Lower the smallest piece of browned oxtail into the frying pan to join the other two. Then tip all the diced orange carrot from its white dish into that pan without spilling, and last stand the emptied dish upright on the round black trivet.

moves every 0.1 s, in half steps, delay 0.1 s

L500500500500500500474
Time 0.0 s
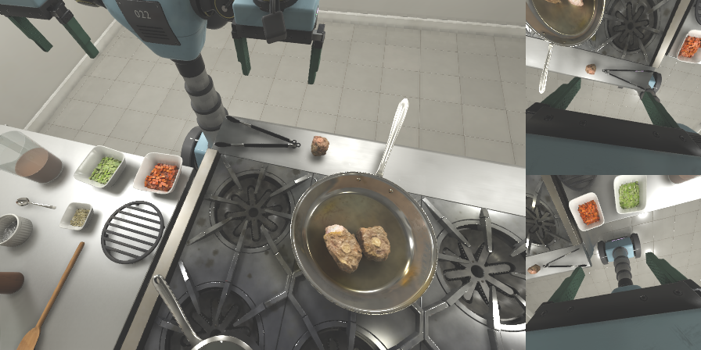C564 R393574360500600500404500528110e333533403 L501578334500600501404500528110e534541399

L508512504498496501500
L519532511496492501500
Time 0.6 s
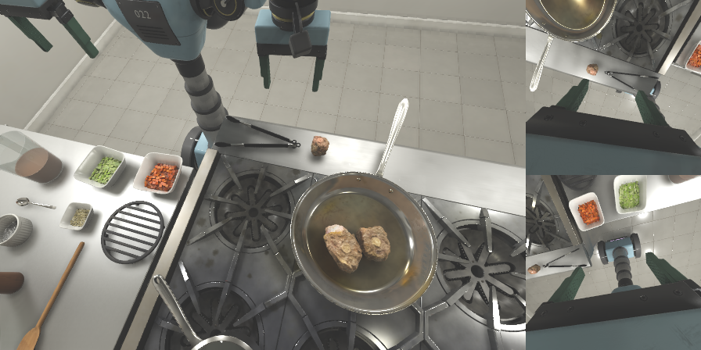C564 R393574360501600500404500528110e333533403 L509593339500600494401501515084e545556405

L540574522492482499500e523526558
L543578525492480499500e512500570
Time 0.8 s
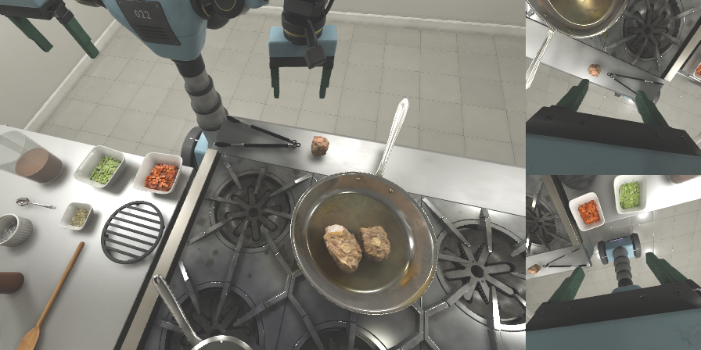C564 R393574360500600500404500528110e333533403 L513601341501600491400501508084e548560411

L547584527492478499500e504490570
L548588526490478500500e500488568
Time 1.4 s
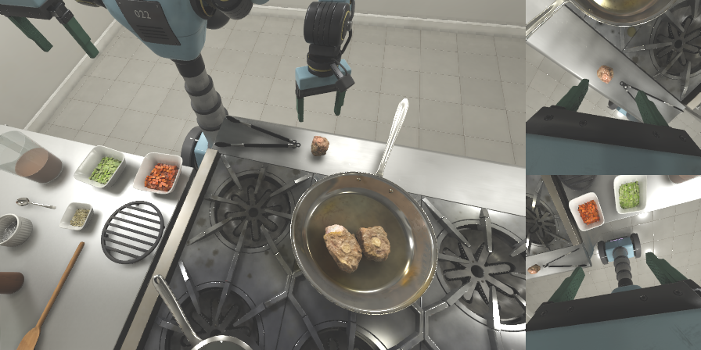C564 R393574361501600500404500528110e333533403 L527627348504598481401501484084e548557427

L523568507494486499500
L513556500497492500500
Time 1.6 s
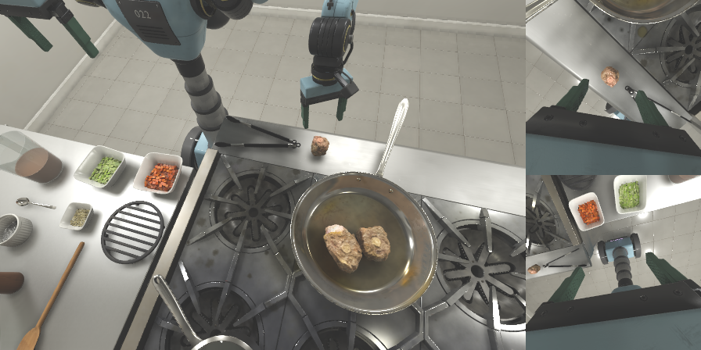C564 R393574361500600500404500528110e333533403 L531638350505598478403500477084e548558429

L504540499
L502520499
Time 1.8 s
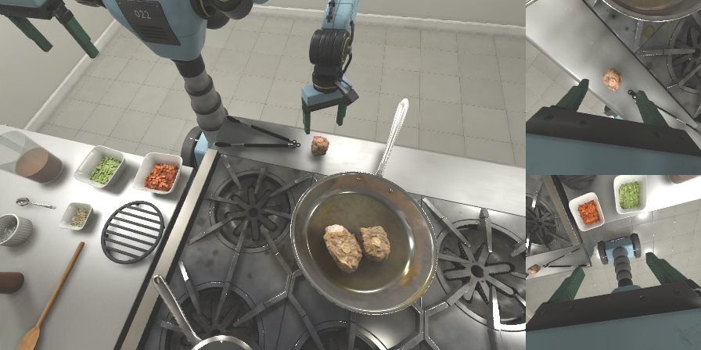C564 R393574360500600500404500528110e333533403 L531641349505597478403500476084e548558428

hold
hold
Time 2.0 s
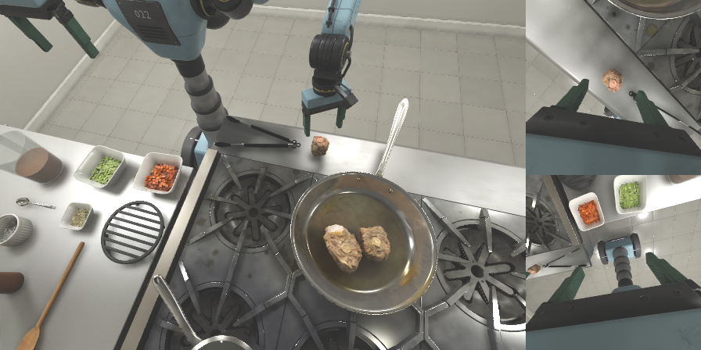C564 R393574361500600500404500528110e333533403 L531643349505597478403500476084e548559427

hold
L500502500500500500486
L500518497
L499536496
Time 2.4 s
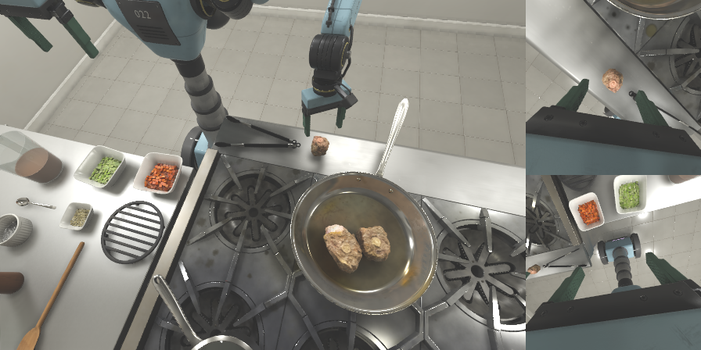C564 R393574360500600500404500528110e333533403 L531643349505597478403500476083e548559427

L501550494
L502558493
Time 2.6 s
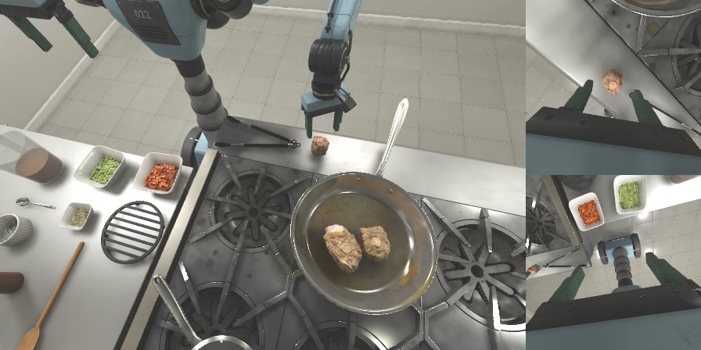C564 R393574361500600500404500528110e333533403 L531647349505597478403500476070e549560425

L502556493
L501550494
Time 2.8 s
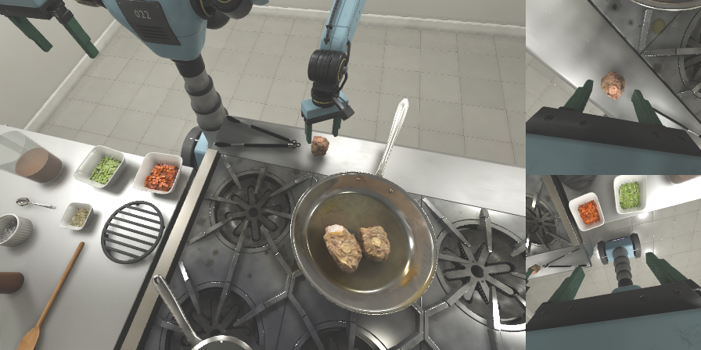C564 R393574360500600500404500528110e333533403 L531655348505598478403500476070e550563420

L501540494
L500528497
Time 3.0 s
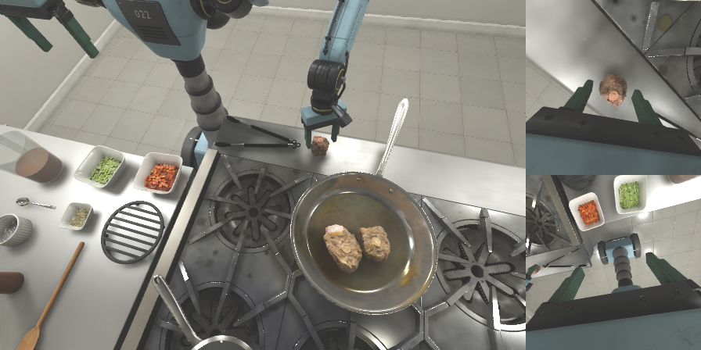C564 R393574360500600500404500528110e333533403 L531660348505598478403500476070e550566418

L502514499
hold
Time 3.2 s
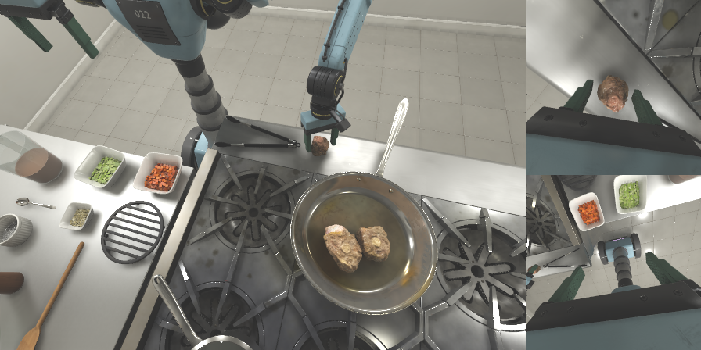C564 R393574360500600500404500528110e333533403 L531662347505597478403500476070e551566417

hold
hold
L500500500500500500496
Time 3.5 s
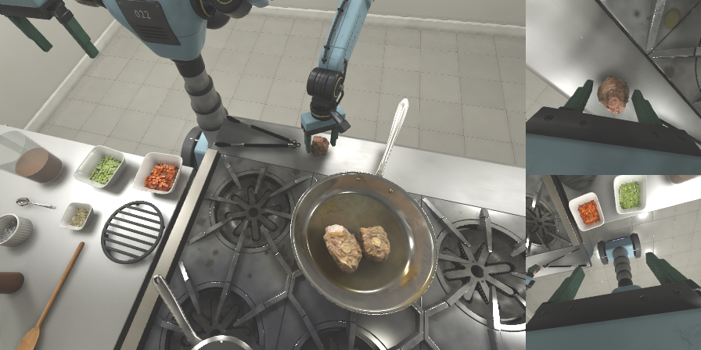C564 R393574361500600500404500528110e333533403 L531663347505597478403500476070e551566417

hold
L500500500500500500496
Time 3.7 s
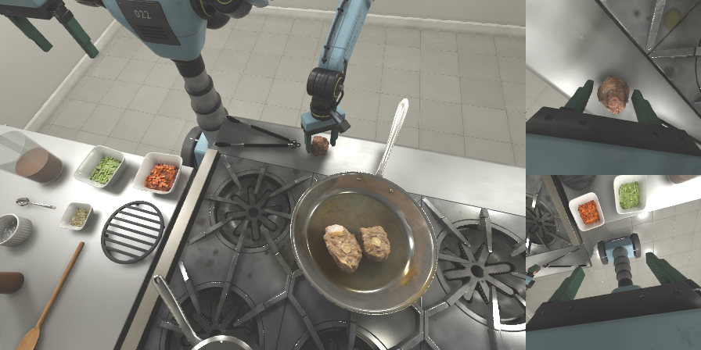C564 R393574360500600500404500528110e333533403 L531663347505597478403500476066e551566417

hold
L500500500500500500496
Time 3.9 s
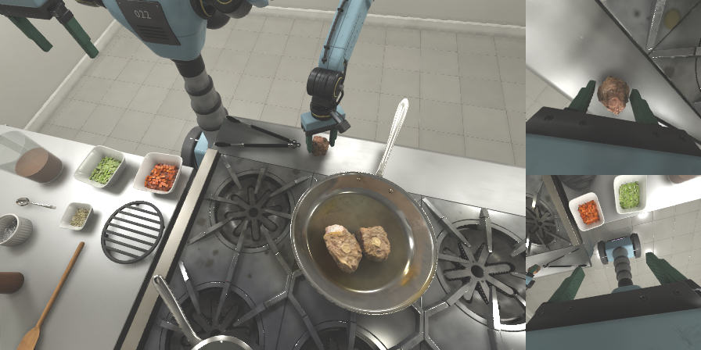C564 R393574360500600500404500528110e333533403 L531663347505597478403500476062e551566417

hold
L500500500500500500496
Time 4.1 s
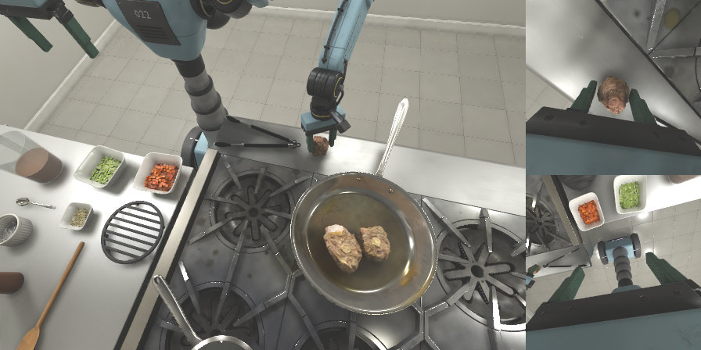C564 R393574360500600500404500528110e333533403 L531663347505597478403500476058e551566417

hold
L500500500500500500496
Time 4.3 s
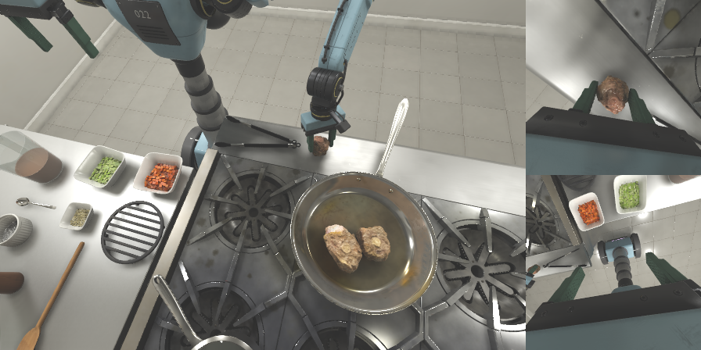C564 R393574360500600500404500528110e333533403 L531663347505597478403500476054e551566417

hold
L500500500500500500496
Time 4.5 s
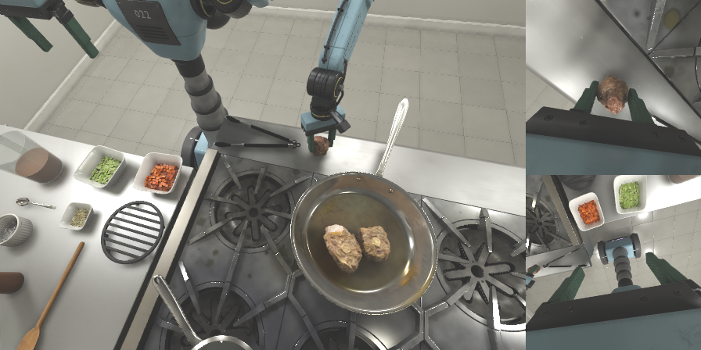C564 R393574360500600500404500528110e333533403 L531663347505597478403500476052e551566417

hold
L500500500500500500496
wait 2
L500482500
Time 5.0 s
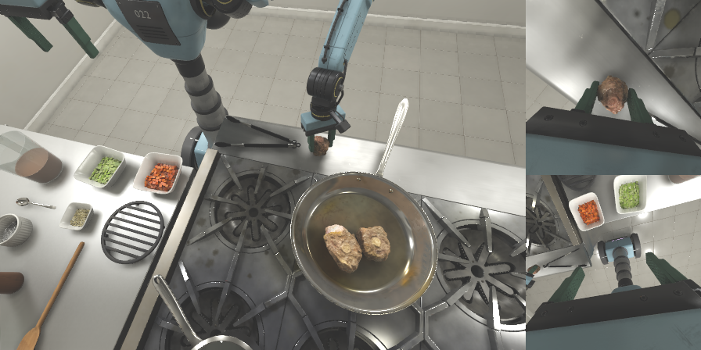C564 R393574360500600500404500528110e333533403 L531663347505597478403500476050e551566417

L500460500500500500506
L500442500
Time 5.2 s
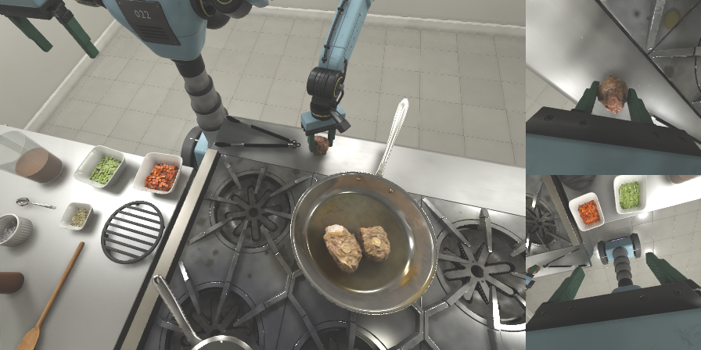C564 R393574360500600500404500528110e333533403 L532661347505597478403500476050e550566418

L499432498
L500422484e498490520
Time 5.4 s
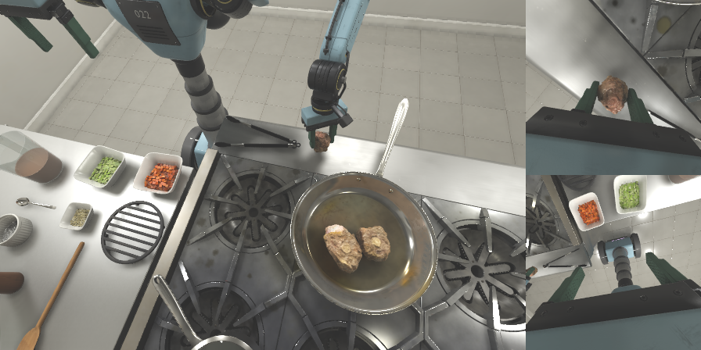C564 R393574361500600500404500528110e333533403 L532653347505597478403500476049e550562422

L504420463
L508440435
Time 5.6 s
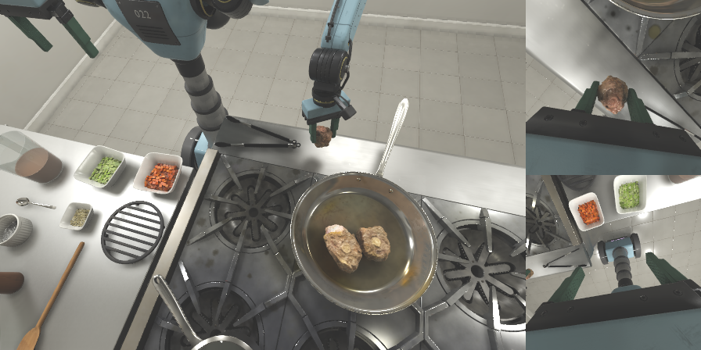C564 R393574361500600500404500528110e333533403 L532644345505597478403500476049e550562422

L511466410
L512488399
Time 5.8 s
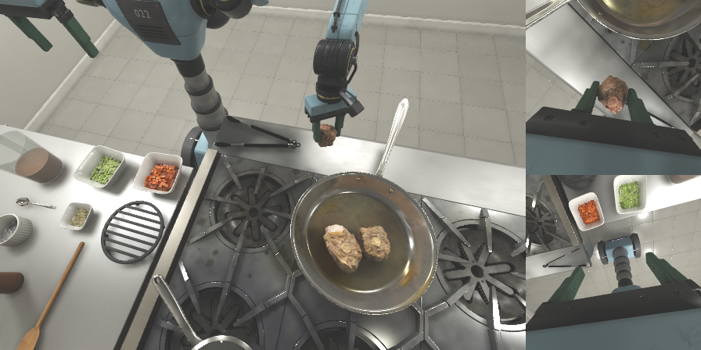C564 R393574361500600500404500528110e333533403 L533639337505598478403500476049e551566416

L514496395
L514498398
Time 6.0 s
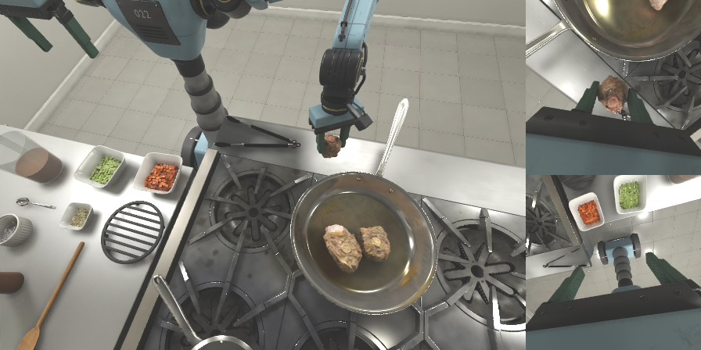C564 R393574360500600500404500528110e333533403 L534638328505598479403500476049e551570411

L514500398
L514508398
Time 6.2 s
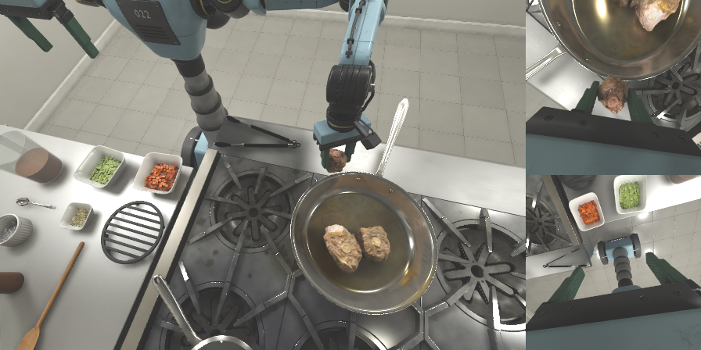C564 R393574361500600500404500528110e333533403 L535638317505598479403499476049e550580401

L513520403
L510540429499500498500
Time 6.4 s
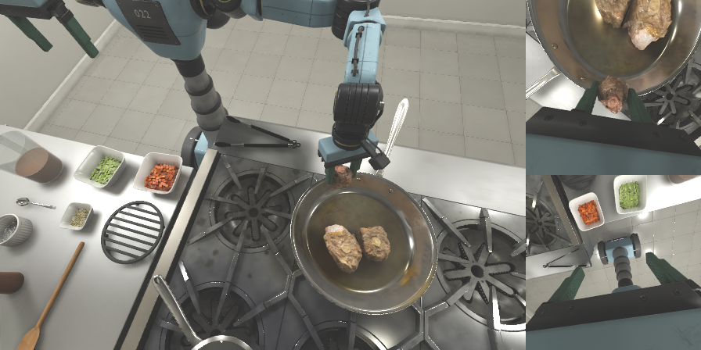C564 R393574360500600500404500528110e333533403 L537639303504598479403499476049e544595386

L504558453
L504560476
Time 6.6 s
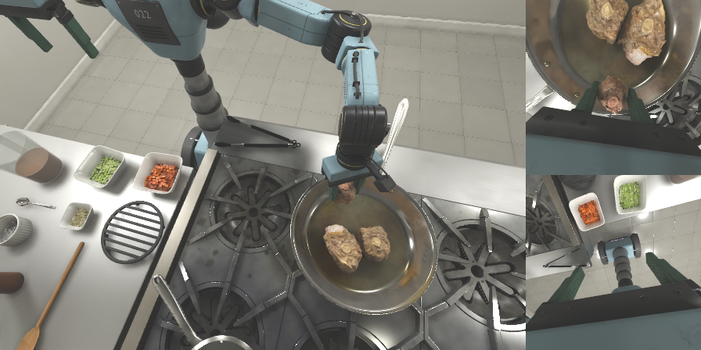C564 R393574360500600500404500528110e333533403 L538643297504598479403499476049e542598383

L503556490
L502542499
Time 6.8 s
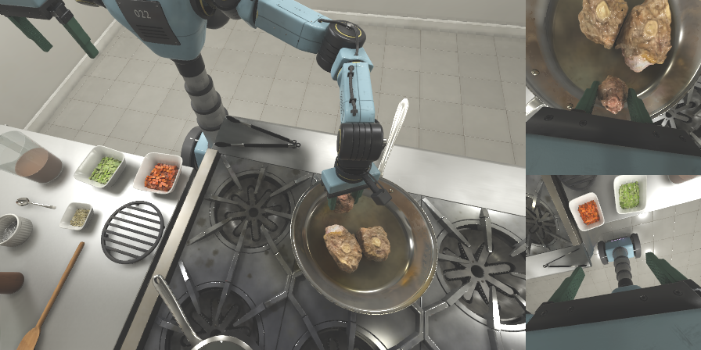C564 R393574360500600500404500528110e333533403 L538649295505598479403500476049e540601381

L500530500
L500514500
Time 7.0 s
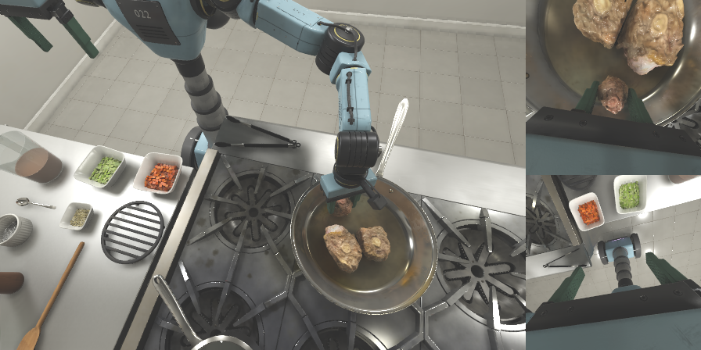C564 R393574360500600500404500528110e333533403 L538655294505597478403500476049e539603381

hold
hold
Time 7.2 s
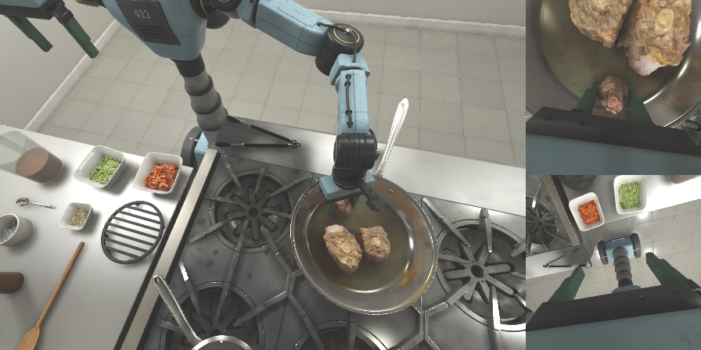C564 R393574360500600500404500528110e333533403 L538656294505597478403500476049e539603381

L500500500500500500521
hold
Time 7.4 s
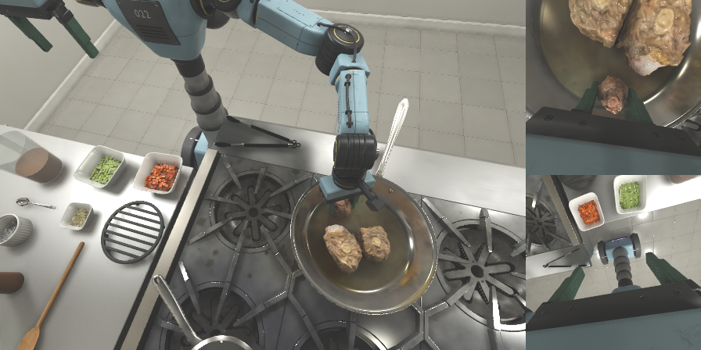C564 R393574360500600500404500528110e333533403 L538656294505597478403500476049e539603381

hold
hold
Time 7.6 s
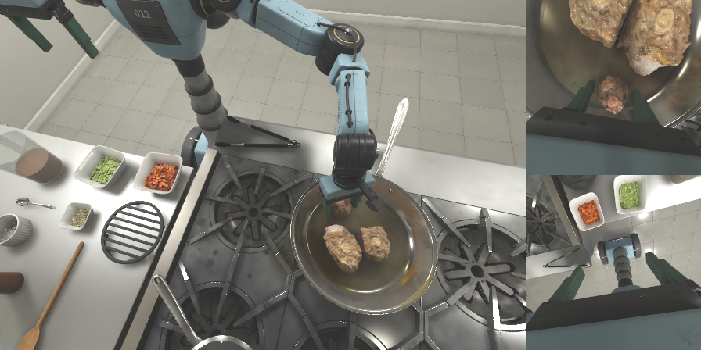C564 R393574360500600500404500528110e333533403 L538656294505597478403500476070e539603381

hold
hold
L501476502
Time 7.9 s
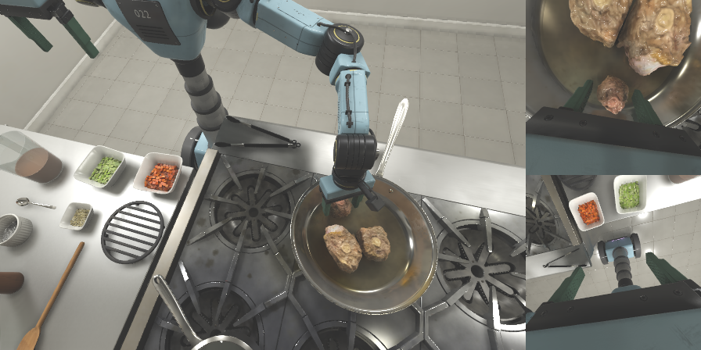C564 R393574360500600500404500528110e333533403 L538656294505597478403500476070e539603381

L500452503
L497430505500502503500
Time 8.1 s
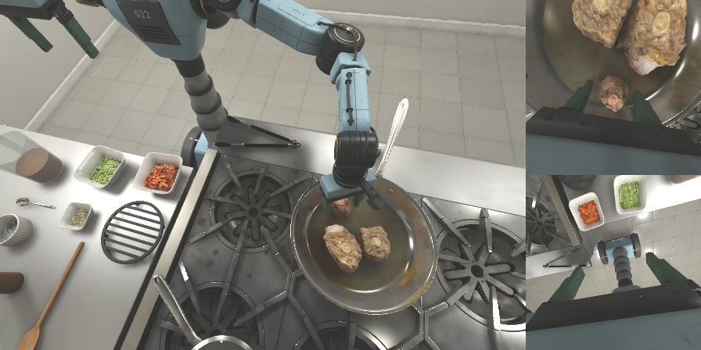C564 R393574360500600500404500528110e333533403 L538651295505597478403500476070e540602381

L486422508501504504500
L464424513499506506500
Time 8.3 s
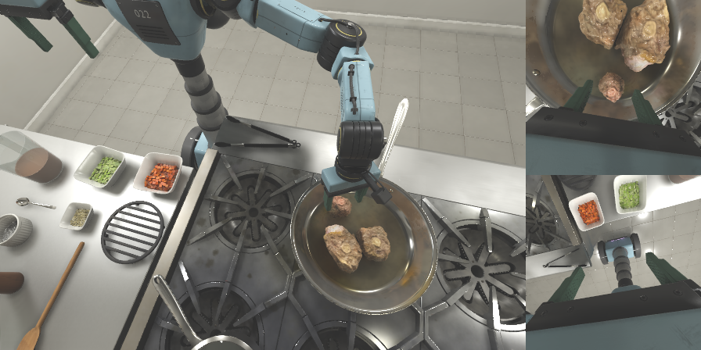C564 R393574361500600500404500528110e333533403 L537645295504597478403499477070e540601381

L438436518499510508500
L417462524500512510500e507488509
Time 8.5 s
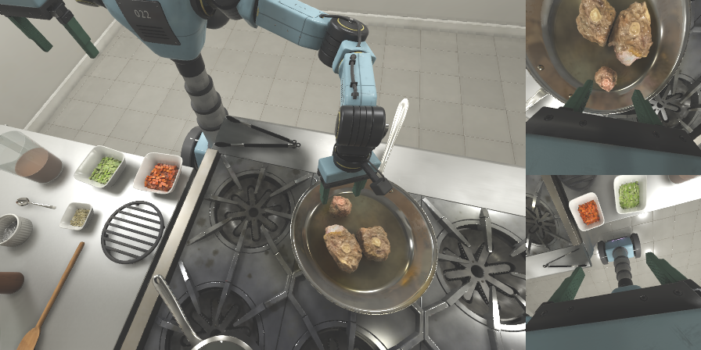C564 R393574360500600500404500528110e333533403 L530635297500597477402495481070e541598382

L404488527501512512500e506492508
L399502526501512512500
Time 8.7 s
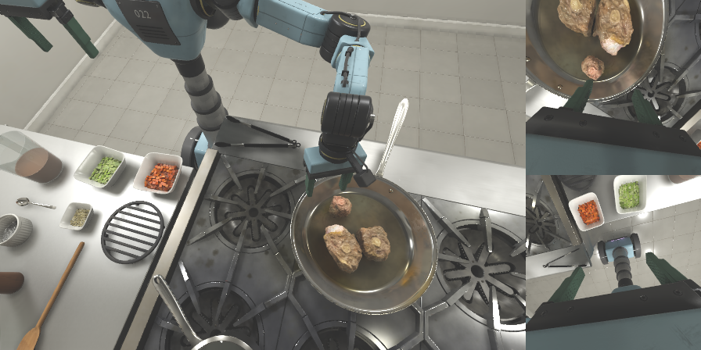C564 R393574361500600500404500528110e333533403 L520634300495597478401492486070e542597383

L395506524501512512500
L397508525501512512500
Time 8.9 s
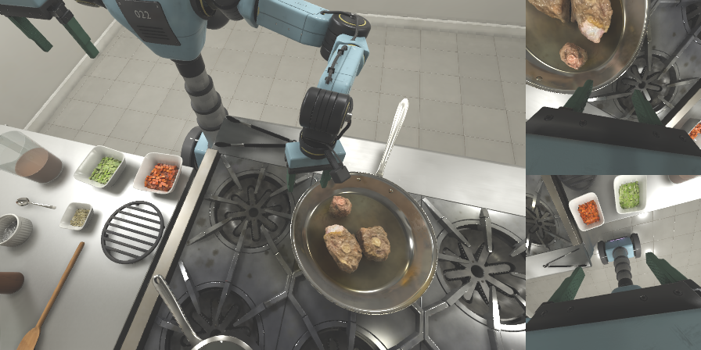C564 R393574361500600500404500528110e333533403 L509634303490597478401488490070e542598383

L396508526500512513500
L397506525499512511500
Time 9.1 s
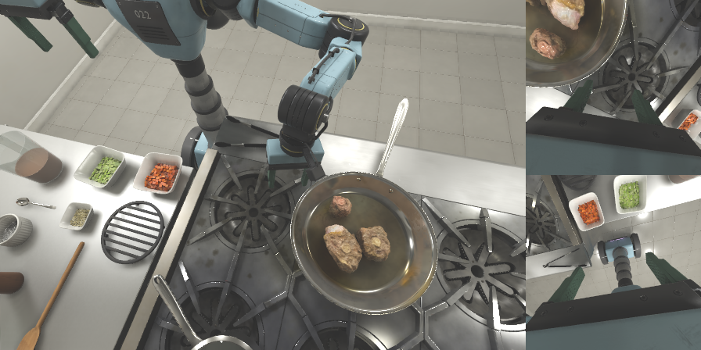C564 R393574360500600500404500528110e333533403 L500635305486597479401485493070e541598382

L397504525499512511500
L399504526501512512500
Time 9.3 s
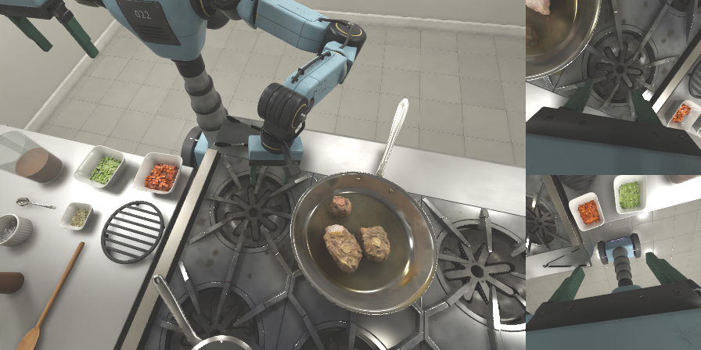C564 R393574361500600500404500528110e333533403 L489635308481596479402481498070e540600381

L399506526501512512500
L399506526499512511500
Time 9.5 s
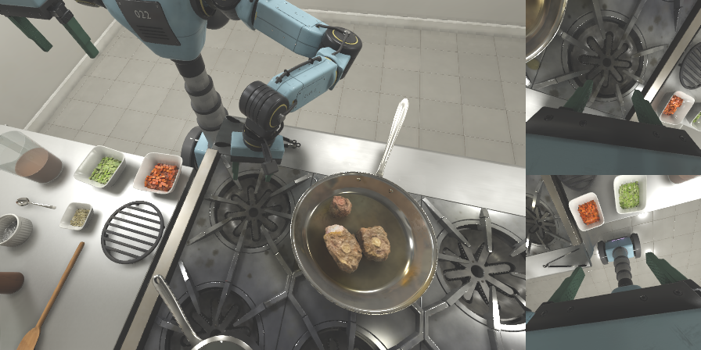C564 R393574361500600500404500528110e333533403 L478636311476595480403476502070e538603378

L399506526499512511500
L400506525500512510500
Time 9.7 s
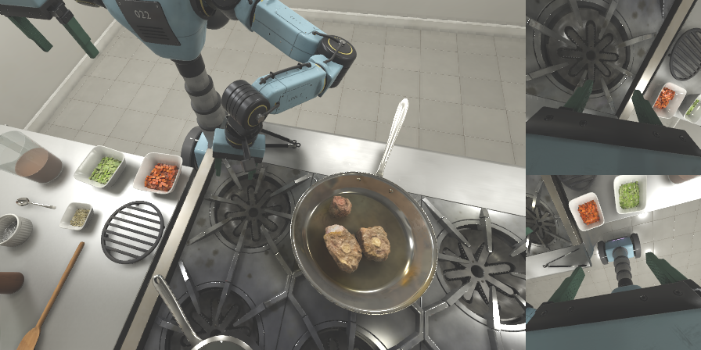C564 R393574361500600500404500528110e333533403 L464636315471594481404471507070e532608373

L399506526501512512500
L400506525501512512500
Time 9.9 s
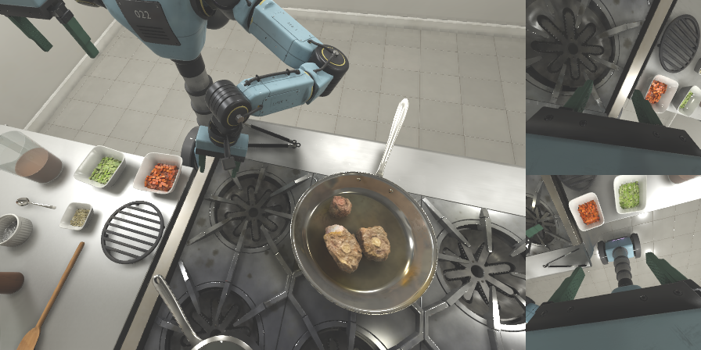C564 R393574360500600500404500528110e333533403 L453637318466593483406468512070e528611370

L404508524500512510500
L416510523499510508500e460520475
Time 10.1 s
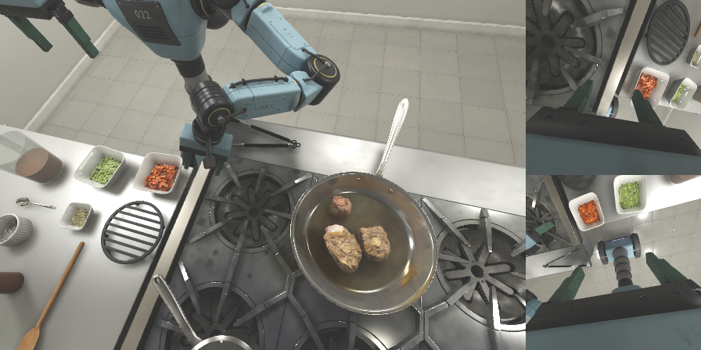C564 R393574360500600500404500528110e333533403 L442638321462591485408464516070e522615366

L428512518499508508500
L446510515
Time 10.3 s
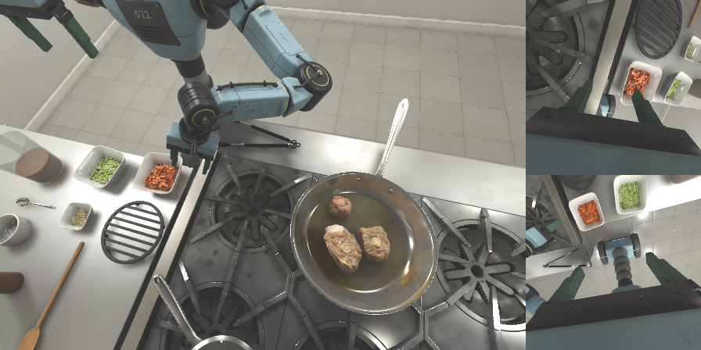C564 R393574360500600500404500528110e333533403 L436639322460590486409462518070e520616365

L462510510
L479506506
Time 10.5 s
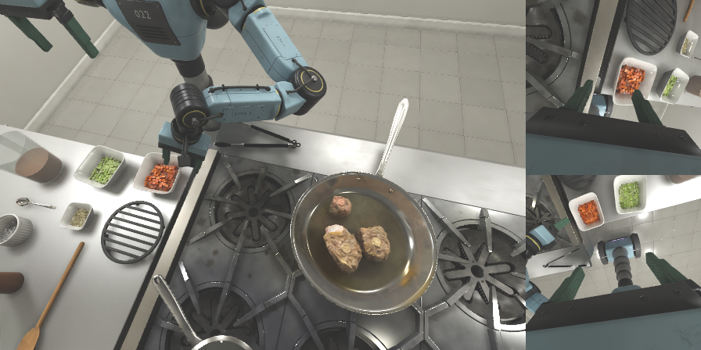C564 R393574360500600500404500528110e333533403 L430640324458590486410461519070e517617363

hold
hold
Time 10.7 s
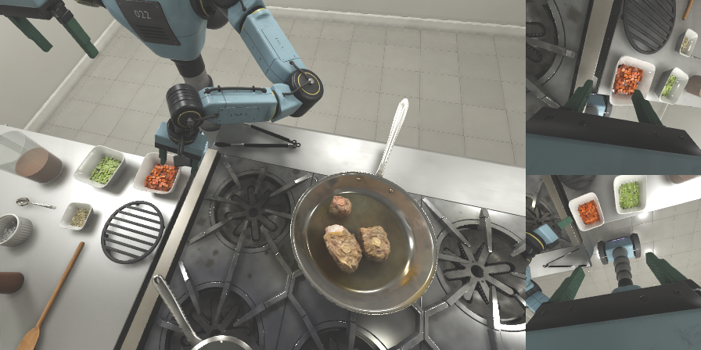C564 R393574361500600500404500528110e333533403 L429641325458590486410461519070e515618362

hold
L492518499500500500462
L481536502
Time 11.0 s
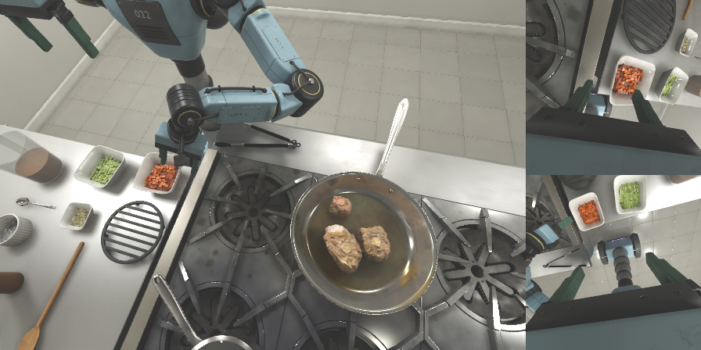C564 R393574361500600500404500528110e333533403 L429641324458590486410461519070e514619362

L474550503
L473556501
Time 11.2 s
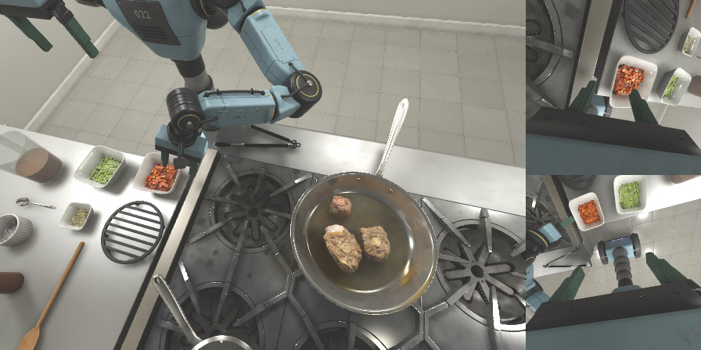C564 R393574361500600500404500528110e333533403 L427644325458590486410461519054e514620362

L476554499
L480546498
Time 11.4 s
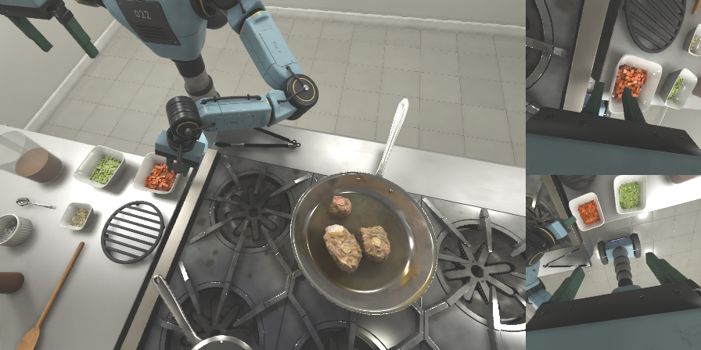C564 R393574360500600500404500528110e333533403 L424650325458590486410461519032e512623363

L484538500
L487528500
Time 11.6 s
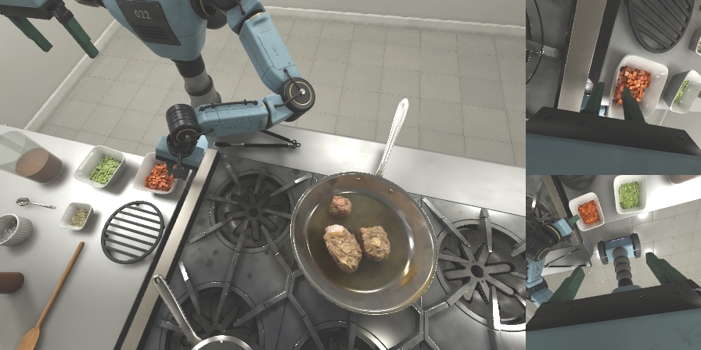C564 R393574360500600500404500528110e333533403 L421657325458590486410461519032e509627363

hold
L497504500
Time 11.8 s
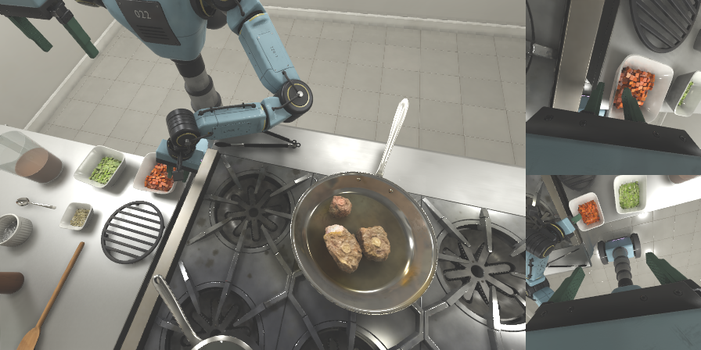C564 R393574360500600500404500528110e333533403 L420659325458590486410461519032e509627364

hold
hold
L500500500500500500468
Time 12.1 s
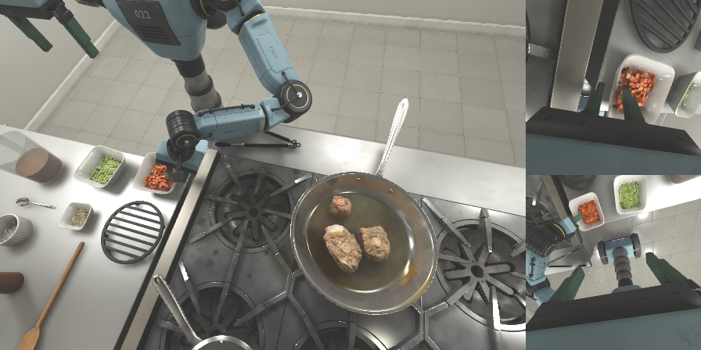C564 R393574361500600500404500528110e333533403 L420659325458590486410461519032e509627364

hold
hold
